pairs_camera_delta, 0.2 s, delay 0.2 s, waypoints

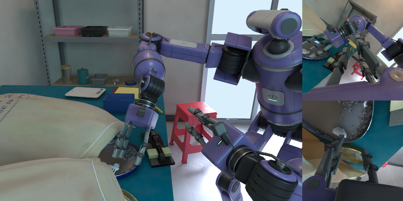R -73 181 771, -32 93 -17, 92 26 -30, 57. L 120 61 631, -39 -37 85, 67 -74 -2, 24. Camera 528, 1 -93 -37

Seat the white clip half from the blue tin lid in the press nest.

R: position x=-29 y=+0 z=+14 rotation rx=+0.0 ry=+0.3 rz=+0.0 | L: position x=+3 y=-3 z=-1 rotation rx=+2.2 ry=+2.1 rz=+8.5 grip=-1
